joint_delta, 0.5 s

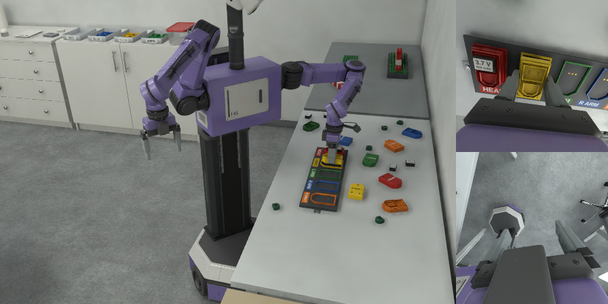R joints 162 -17 -49 111 50 -84 -31, 372 -444 1068, 0 0 -100, 0 -100 0, 94. L joints 75 80 92 136 49 100 71, 356 267 826, 0 0 -100, 72 -70 0, 51. Torso joints 682. Base. Camera 1660 -811 1778, -79 37 -48, 45 89 -5

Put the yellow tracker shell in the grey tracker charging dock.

L486491486492488476515490 B500500500
